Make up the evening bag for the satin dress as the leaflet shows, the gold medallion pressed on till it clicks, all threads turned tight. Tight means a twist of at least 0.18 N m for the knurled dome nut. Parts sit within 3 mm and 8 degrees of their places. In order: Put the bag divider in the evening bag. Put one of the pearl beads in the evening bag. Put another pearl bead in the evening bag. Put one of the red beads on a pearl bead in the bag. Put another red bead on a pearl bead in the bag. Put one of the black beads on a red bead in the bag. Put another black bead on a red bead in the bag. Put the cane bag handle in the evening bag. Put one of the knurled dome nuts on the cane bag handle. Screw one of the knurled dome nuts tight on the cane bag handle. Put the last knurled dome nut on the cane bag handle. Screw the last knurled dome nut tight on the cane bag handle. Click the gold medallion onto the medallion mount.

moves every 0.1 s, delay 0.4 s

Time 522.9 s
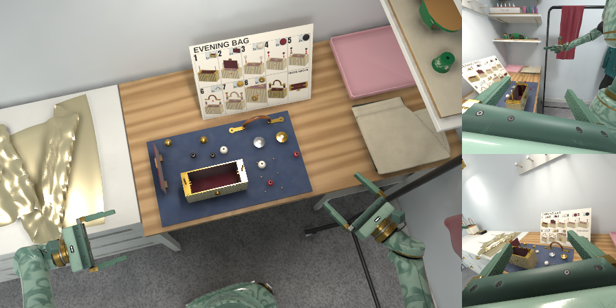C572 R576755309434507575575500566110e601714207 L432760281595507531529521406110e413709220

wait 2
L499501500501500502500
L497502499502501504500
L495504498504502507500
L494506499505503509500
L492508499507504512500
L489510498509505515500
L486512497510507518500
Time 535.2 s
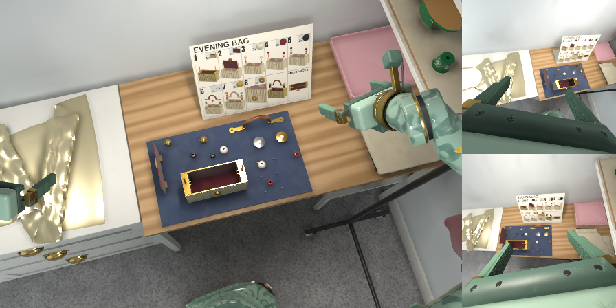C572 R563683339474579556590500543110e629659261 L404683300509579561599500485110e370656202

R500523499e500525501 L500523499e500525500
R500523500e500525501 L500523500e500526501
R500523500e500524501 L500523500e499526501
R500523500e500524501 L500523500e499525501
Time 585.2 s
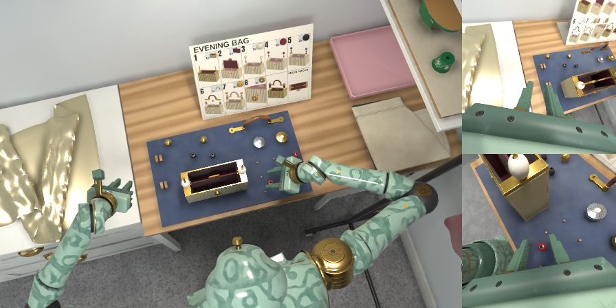C572 R536829335442581508514500599041e635770305 L425785321513578561598499480024e383772232

R501520499
R501520499
R501516499
R501511499
hold
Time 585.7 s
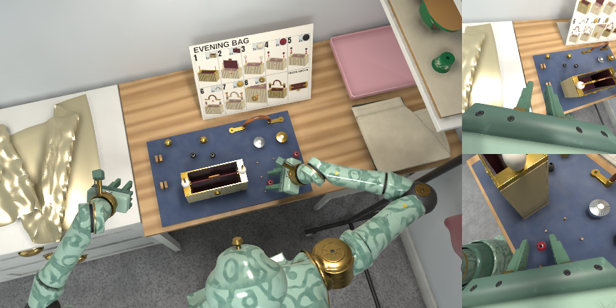C572 R536833335442581509515500599041e634771305 L425785321513578561598499480024e383772232

R500502500
R500500500
R500500500500500500460
hold
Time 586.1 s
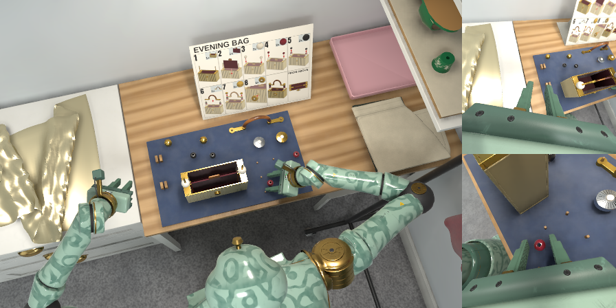C572 R537840334442581509515500599041e634773306 L425785321513578561598499480024e383772232

hold
R500499499
hold
hold
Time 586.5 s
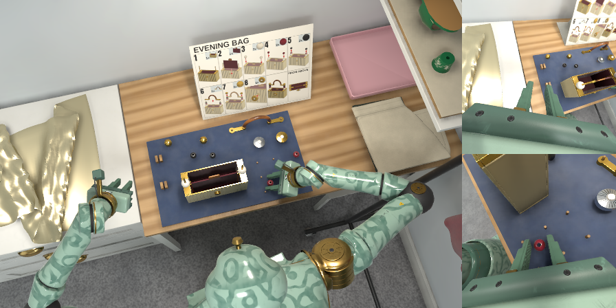C572 R537840335442581509515500599021e633773306 L425785321513578561598499480024e383772232

hold
R501490500
R500478500500501500500
R500463500500502500500
R500453500500502500500
R499447504500502500500
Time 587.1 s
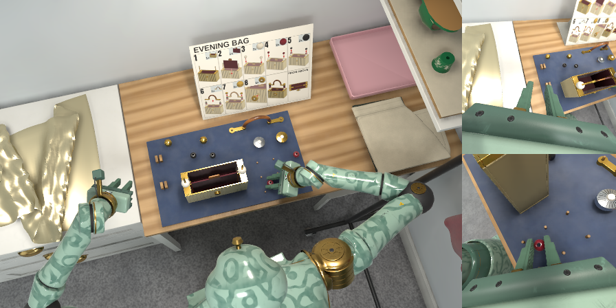C572 R537840334442581509515500599021e633773306 L425785321513578561598499480024e383772232

R496446506
R490445505500502500500
R482446503500503500500e487493520
R473451502500504500500
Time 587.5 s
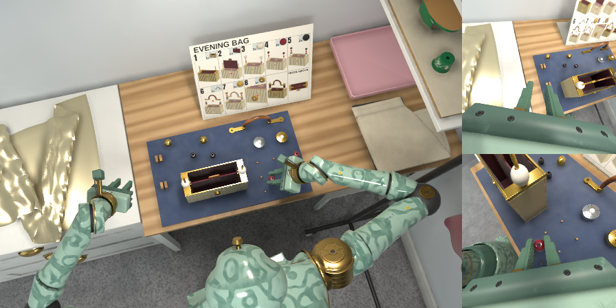C572 R537823335442581511518500598021e635769304 L425785321513578561598499480024e383772232

R464455503500504500500
R458462505500504500500
R455468507500505501500
R459481507500505501500
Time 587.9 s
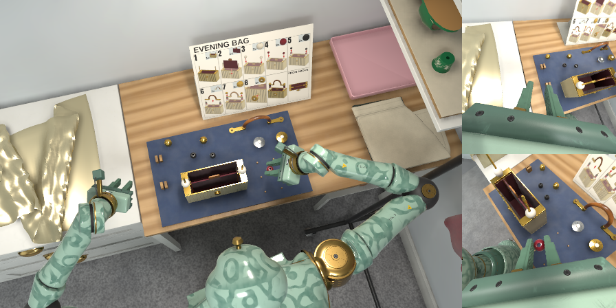C572 R532801337443581513522499598021e633766307 L425785321513578561598499480024e383772232

R467493506500504501500
R481505503
R493512501501501500500
R500510500
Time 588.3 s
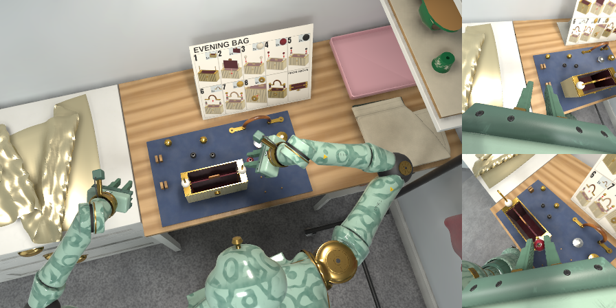C572 R515786339444581516528500596021e617763324 L425785321513578561598499480024e383772232

R501504500
hold
R500500499
hold
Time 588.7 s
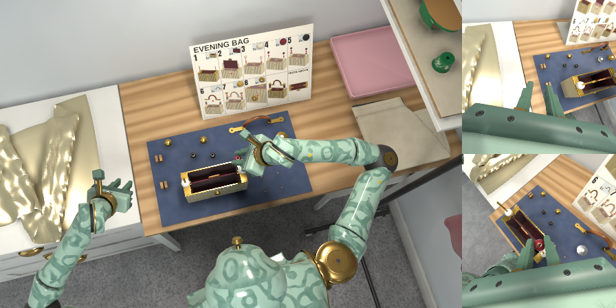C572 R508789341444581518531500595021e608763330 L425785321513578561598499480024e383772232

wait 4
R502500499
R504501498
R505501497
R505501497499500500500
R505501497
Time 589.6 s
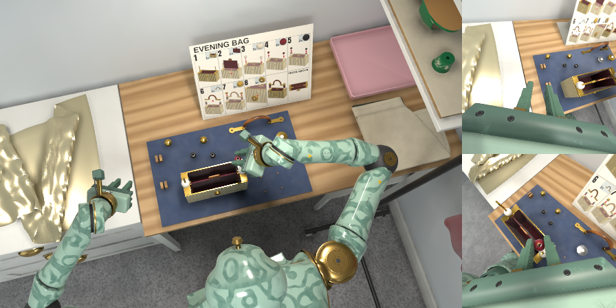C572 R508789341444581518531500595021e608764330 L425785321513578561598499480024e383772232

R505501498
R504501498
R504501498
R503503498
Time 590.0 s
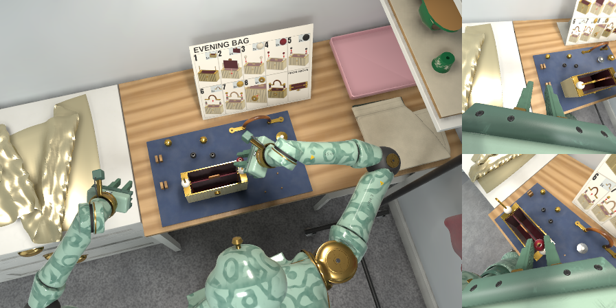C572 R510790340444581518531500595021e610764329 L425785321513578561598499480024e383772232

R502504498
R501505499
R500505500
R500505500
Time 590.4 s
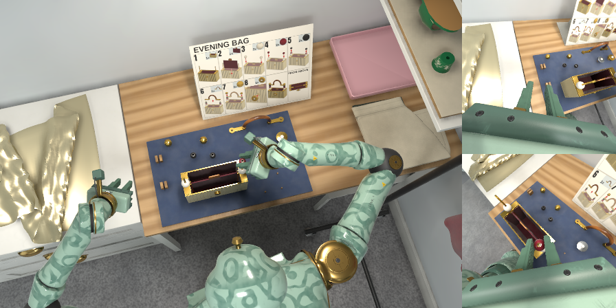C572 R511791339444581518531500595021e612764328 L425785321513578561598499480024e383772232

R500505499
R501505499
R501505499
R500503500
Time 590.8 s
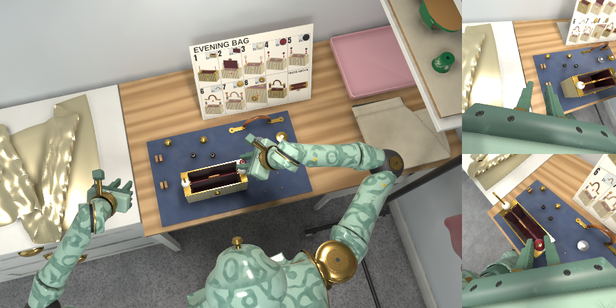C572 R511793339444581518531500595021e612765327 L425785321513578561598499480024e383772232

R500501500
hold
hold
R500506499
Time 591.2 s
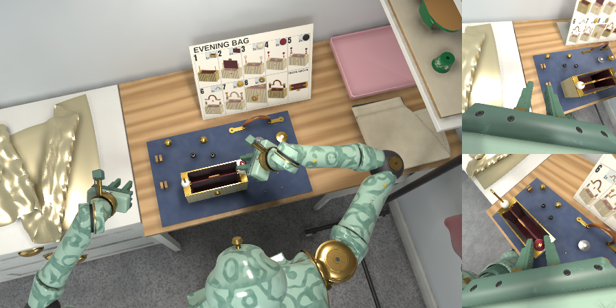C572 R512795339444581518531500595021e613766327 L425785321513578561598499480024e383772232

R500514499
R500519499
R501520500
R501517499
R500512499
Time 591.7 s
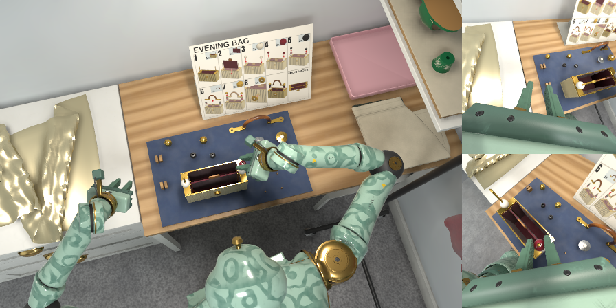C572 R511796339444581518531500595021e613767327 L425785321513578561598499480024e383772232

R500506499
R500501500500500500518
hold
hold
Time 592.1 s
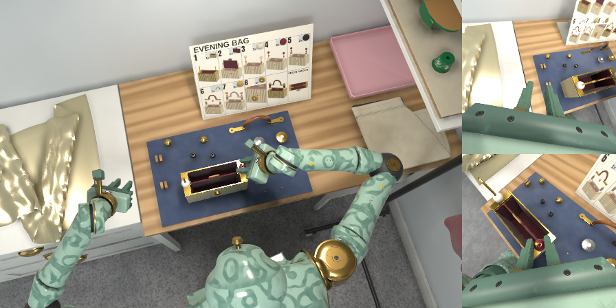C572 R512804339444581518531501595021e614770326 L425785321513578561598499480024e383772232

hold
hold
hold
R500490499500501500500
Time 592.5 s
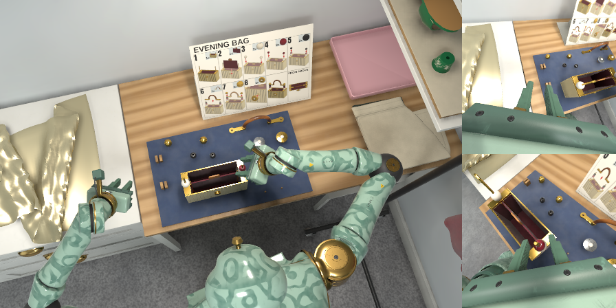C572 R512806339444581518531501595039e614771326 L425785321513578561598499480024e383772232

R500479499
R500466500500502500500
R502456501500504500500e497477503
R507451504500507501500
R515456507501509501500
R527481513501512500500
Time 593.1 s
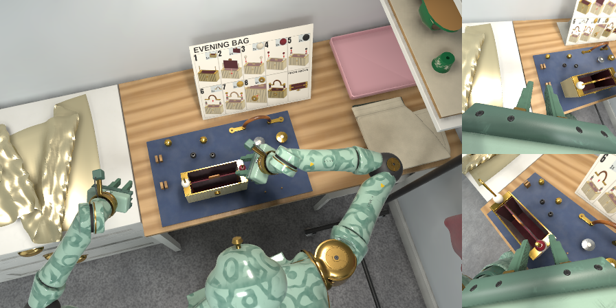C572 R511802339444581518532501595039e613769326 L425785321513578561598499480024e383772232

R537508518500514500503
R541528519500513500500
R539535517501511501500
R537539516501511500500
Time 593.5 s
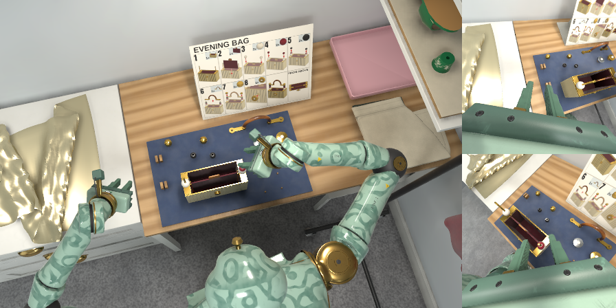C572 R514783340445580524540500592039e614761326 L425785321513578561598499480024e383772232

R536539516500511500500
R537539516500511500500
R537538516501511500500
R537538516501511500500
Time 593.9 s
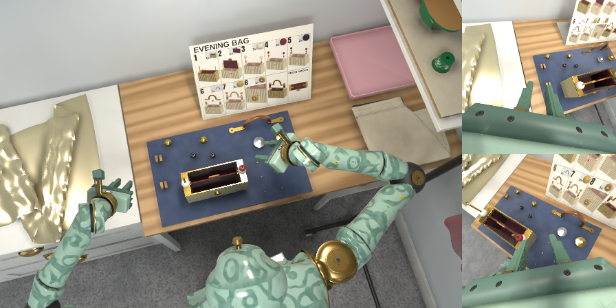C572 R530791348450580534556500583042e627764315 L425785321513578561598499480024e383772232

R536537516501511500500
R535536515501511500500
R531533513501509500500
R521528508500506500500
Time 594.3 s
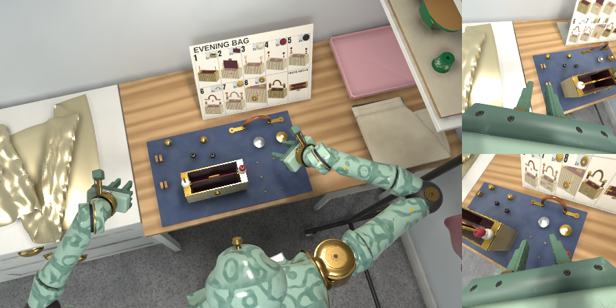C572 R545808355456580541568500573042e636765303 L425785321513578561598499480024e383772232

R510521503500503500500
R502511501
hold
hold
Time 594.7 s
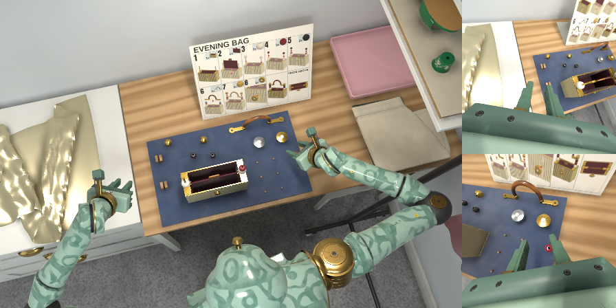C572 R559823361462579548578500562042e640764296 L425785321513578561598499480024e383772232

hold
hold
hold
hold
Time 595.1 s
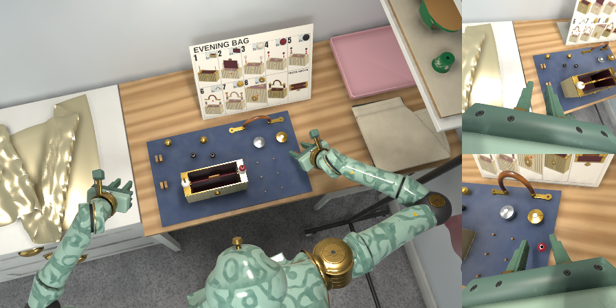C572 R562829362463579549580500560042e640765297 L425785321513578561598499480024e383772232

R501507499
R501515499
R501520499
R500520499501501500500
R500517498
R501511499
R501506499
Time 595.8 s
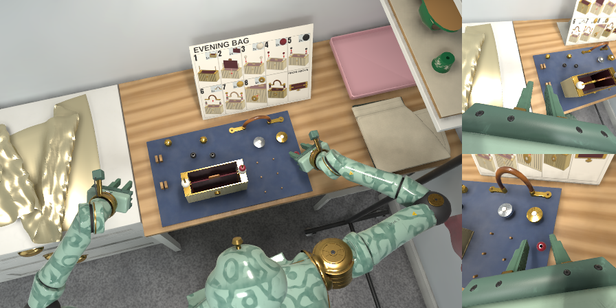C572 R562832362463579549580500560042e639765297 L425785321513578561598499480024e383772232

hold
hold
hold
R500499500500500500460
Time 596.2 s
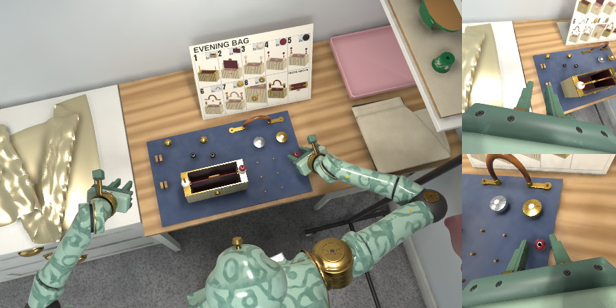C572 R562839362464579550580499559042e638767299 L425785321513578561598499480024e383772232

R500499500500500500460
R500500500500500500460
R500500499500500500490
R500500499500500500490
R500500500500500500490
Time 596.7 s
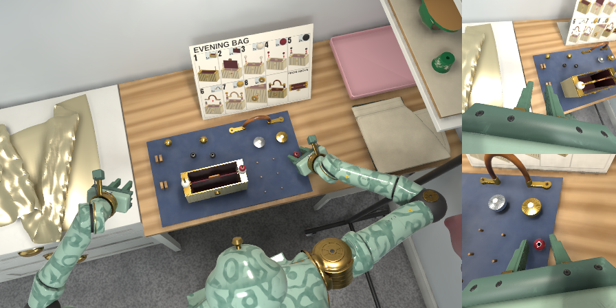C572 R562840362464579550580499559027e638767299 L425785321513578561598499480024e383772232

R500500500
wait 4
R500490500
R500479500500499500500
R500465500
R499456500500498500500
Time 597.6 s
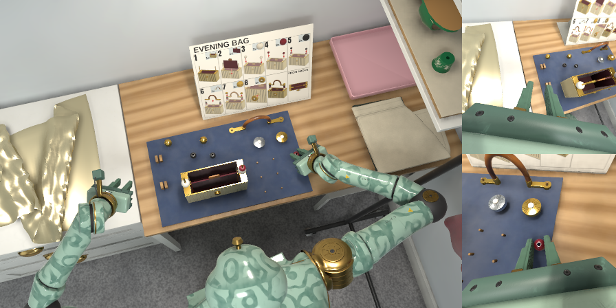C572 R562840362464579550580499559021e638767299 L425785321513578561598499480024e383772232

R498448499
R495446498499498501500
R488447496499497501500
R478451493500496500500
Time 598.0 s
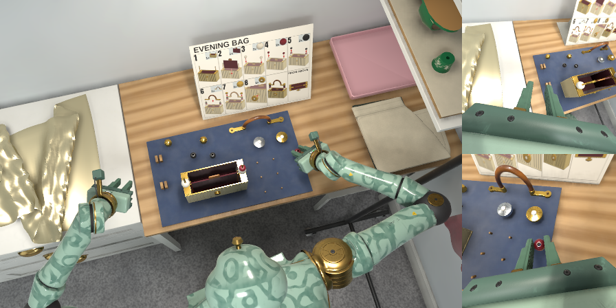C572 R562829362463579550580499560021e639765297 L425785321513578561598499480024e383772232

R467460490500496500500
R458468488500496500500
R453477486500495500500e476506539
R450483484500495500500
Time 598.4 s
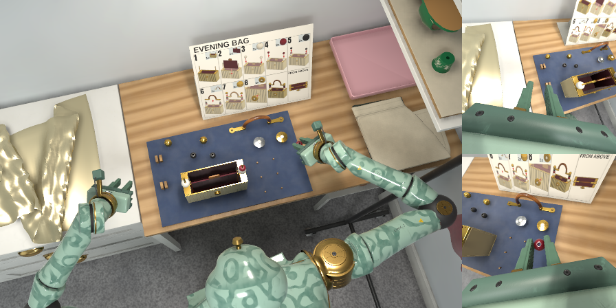C572 R559808361461579548578500563021e641762294 L425785321513578561598499480024e383772232

R448486483500495500500
R448487483500495500500
R448487484500496501500
R448487483500496501500e450495536
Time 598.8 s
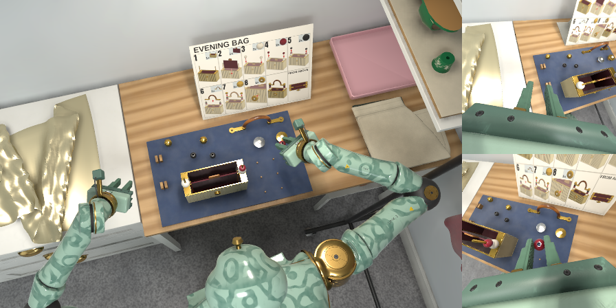C572 R541795355458579545573500568021e634764307 L425785322513578561598499480024e383772232

R448487483500495500500e450489531
R449487483501495500500e448488526
R449487483501495500500
R449488483500495501500
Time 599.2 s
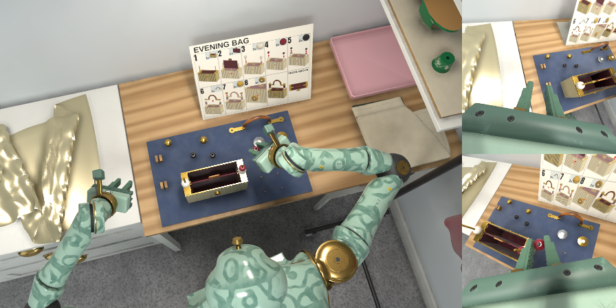C572 R519790349455579542569500572021e617765324 L425785321513578561598499480024e383772232

R448486483500495501500
R449486483500495501500
R449487483500495500500
R450489483500496500500
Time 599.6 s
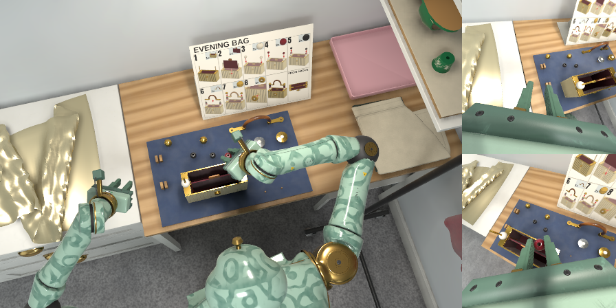C572 R498785342453579540564499577021e595760336 L425785321513578561598499480024e383772232

R454496485500496501500
R462504487500496501500
R476514492500497501500
R489521496500498501500
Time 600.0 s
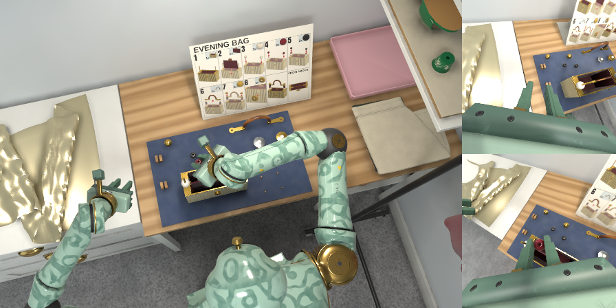C572 R476780335451579536558500581021e572755340 L425785321513578561598499480024e383772232

R498522499
R501518500500499501500
R501510500
hold
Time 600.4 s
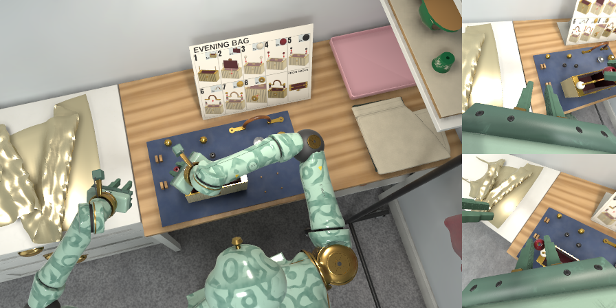C572 R462783330449579534555500584021e556755338 L425785321513578561598499480024e383772232

hold
hold
hold
hold
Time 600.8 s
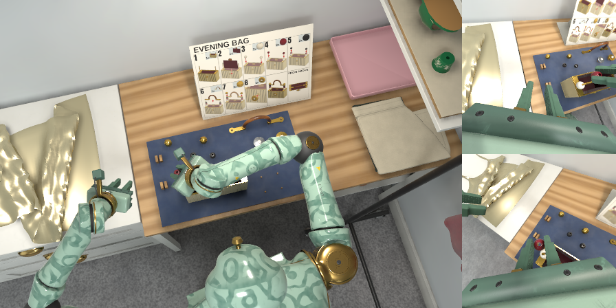C572 R462789330448579533554500584021e557760339 L425785321513578561598499480024e383772232

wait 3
R501500499
R503500498
R505500497501500499500
R506500496
R505500496
R505500497
R505500497
R505500497
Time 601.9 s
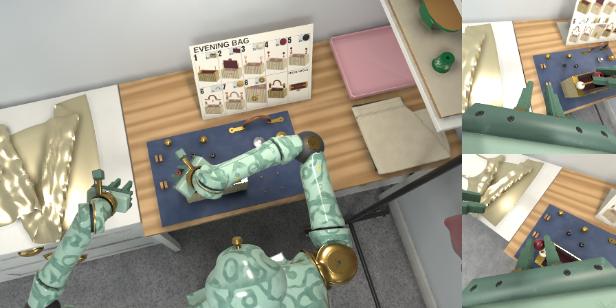C572 R464790330448579534554499584021e557760339 L425785321513578561598499480024e383772232

R504501498
R502503499
R501505499
R501506499
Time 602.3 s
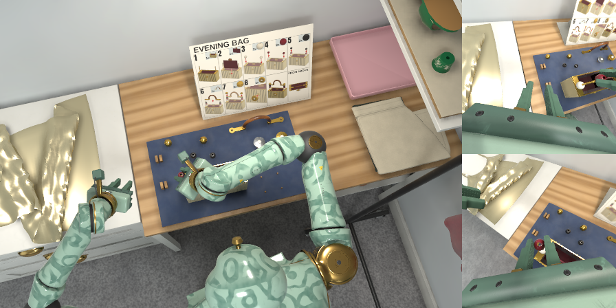C572 R465790328449579534554499584021e559760339 L425785321513578561598499480024e383772232

R501505499
R500505500
R500505500
R500506500
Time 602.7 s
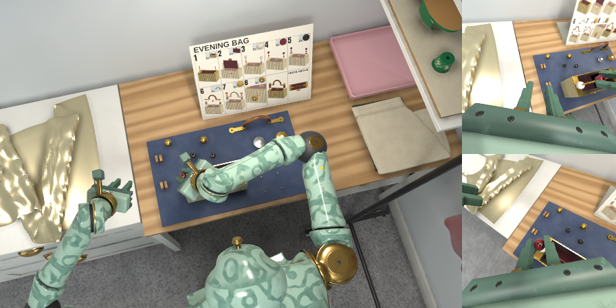C572 R466791328449579534554499584021e559760339 L425785321513578561598499480024e383772232

hold
R500501499
hold
hold
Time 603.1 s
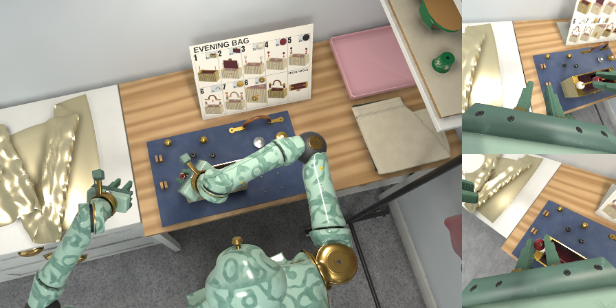C572 R466794328449579534554499584021e560762339 L425785321513578561598499480024e383772232

hold
R501506500
R501513500
R500519499
R500520499
R500517499
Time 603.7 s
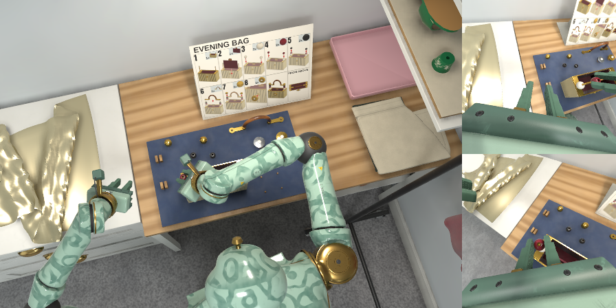C572 R466795328449579534554499584021e559763339 L425785321513578561598499480024e383772232

R501512500
hold
R501501499500500500518
hold
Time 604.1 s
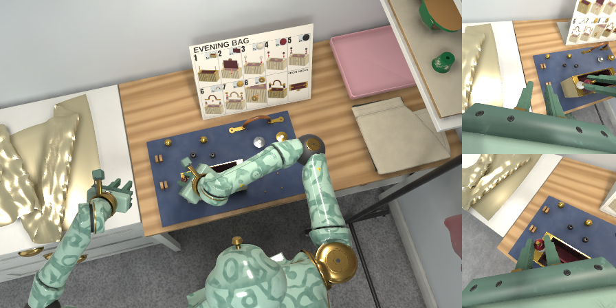C572 R466803328449579534554499584021e560767339 L425785321513578561598499480024e383772232

hold
hold
hold
hold
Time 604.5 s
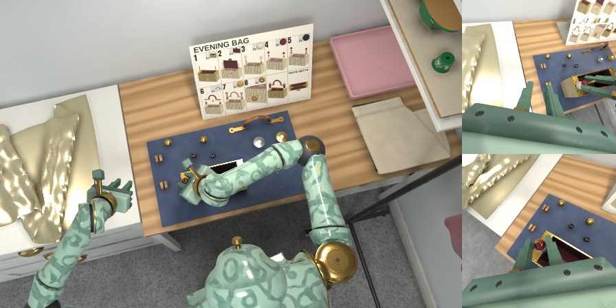C572 R466805328449579534554499584038e560769339 L425785321513578561598499480024e383772232

R505492497
R510483493
R514470490500499500500
R513462493500496500500
R507466507500491501500
R500478524500485501503
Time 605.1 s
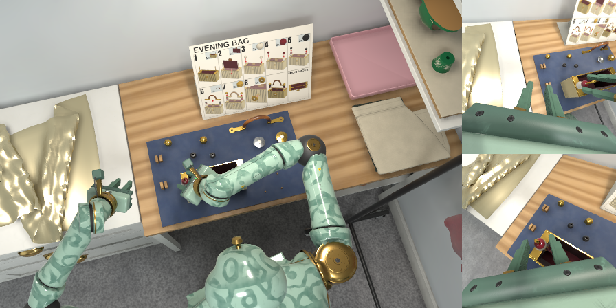C572 R468803327449579534554499584039e561768339 L425785322513578561598499480024e383772232

R496495538500482502500
R494507546500481502500
R494515548500482502500
R495520546500482503500
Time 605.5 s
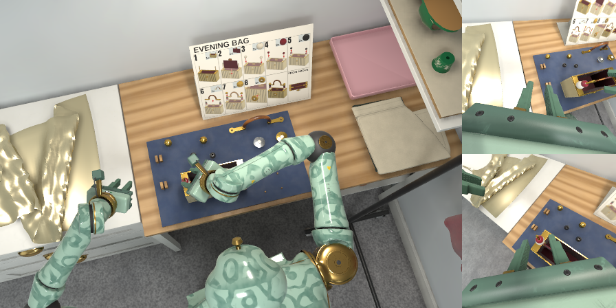C572 R471789328445578529546499589040e566761340 L425785321513578561598499480024e383772232

R496529541500481503500
R497537534500482502500
R498546523501485502500
R499551513501488502500
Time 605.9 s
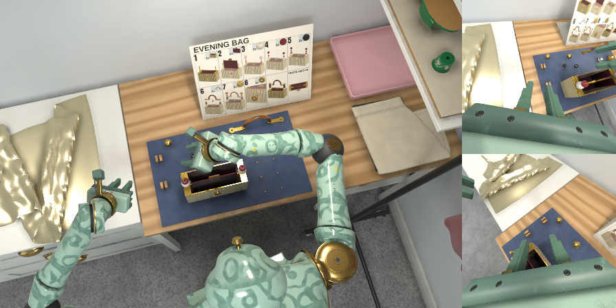C572 R469793346438577513521500598042e573767340 L425785321513578561598499480024e383772232

R500553505501490501500
R500548500500492501500
R500538498500494501500
R501525498500496501500
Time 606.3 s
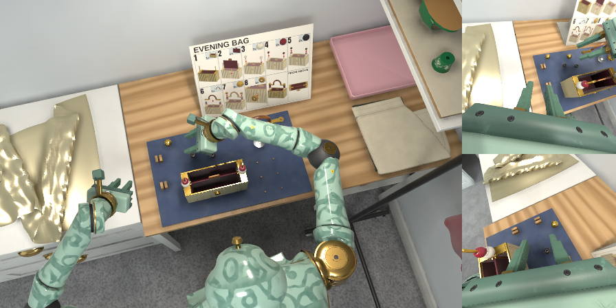C572 R468809359434575498497500600042e572777339 L425785321513578561598499480024e383772232

R501511499
hold
hold
hold
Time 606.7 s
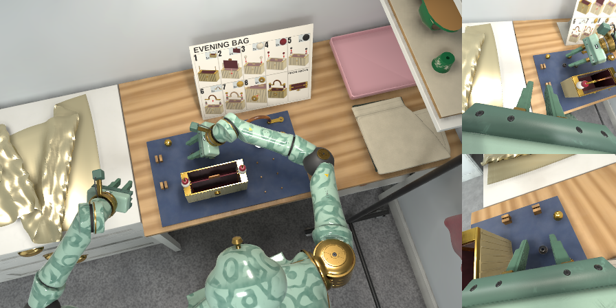C572 R468827360434574490486500599042e571787337 L425785322513578561598499480024e383772232

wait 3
R501507500
R502514500
R503519500
R502519500
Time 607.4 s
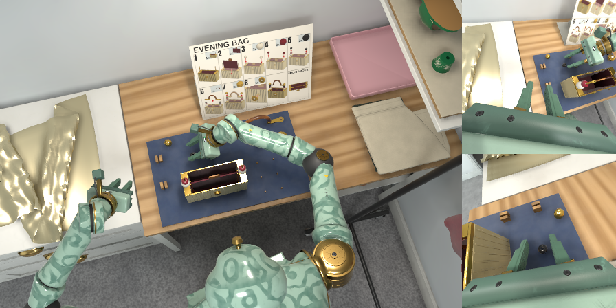C572 R468829360434574490485500599042e571789336 L425785321513578561598499480024e383772232

R501517500
R500511500
R500505500
hold
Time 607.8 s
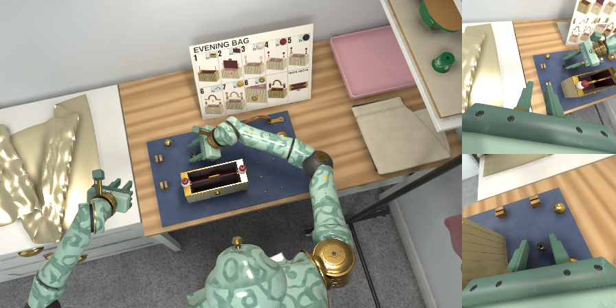C572 R468835360434574490485500599042e571791335 L425785321513578561598499480024e383772232

hold
R501499499500501499460
R501499500500501499460
R500499500500500500467
